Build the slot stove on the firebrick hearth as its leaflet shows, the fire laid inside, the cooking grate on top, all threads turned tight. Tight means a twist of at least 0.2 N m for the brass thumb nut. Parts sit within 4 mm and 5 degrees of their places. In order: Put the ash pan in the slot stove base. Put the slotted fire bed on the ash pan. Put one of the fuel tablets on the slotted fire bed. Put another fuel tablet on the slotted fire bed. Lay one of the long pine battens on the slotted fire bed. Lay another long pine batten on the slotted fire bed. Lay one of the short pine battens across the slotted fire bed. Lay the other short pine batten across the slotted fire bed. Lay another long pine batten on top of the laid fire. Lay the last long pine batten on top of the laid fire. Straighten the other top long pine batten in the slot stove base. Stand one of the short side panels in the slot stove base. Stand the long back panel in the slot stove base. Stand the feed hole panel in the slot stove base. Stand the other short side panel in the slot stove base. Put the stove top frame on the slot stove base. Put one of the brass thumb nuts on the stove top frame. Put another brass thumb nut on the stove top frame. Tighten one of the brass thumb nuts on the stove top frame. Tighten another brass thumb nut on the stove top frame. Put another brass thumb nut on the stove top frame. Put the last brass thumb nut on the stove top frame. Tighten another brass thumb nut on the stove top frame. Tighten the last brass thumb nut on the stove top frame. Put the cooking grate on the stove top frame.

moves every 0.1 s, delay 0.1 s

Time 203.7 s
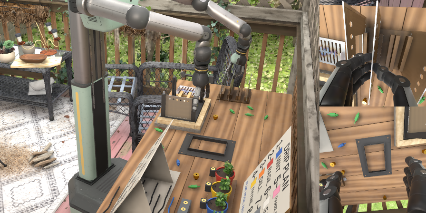C528 R547712670500600501533499595126t500426645i523573647m500573647r477573646e478615666 L611742810482598505594519472000t500507644i523493646m500493647r477493646e556635815

L496464500
L497449501
L494445500
L490444495
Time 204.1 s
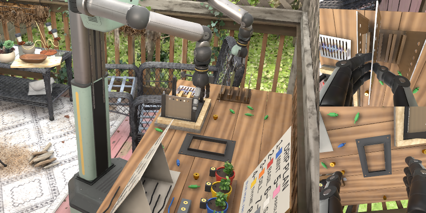C528 R547712670500600501533499595126t500426645i523573647m500573647r477573646e478615666 L611724810483598505594518472000t500507644i523493646m500493647r477493646e558620827

L485446489
L477454480499500500500
L470463472e497473513
L464474467499500501500e498478504
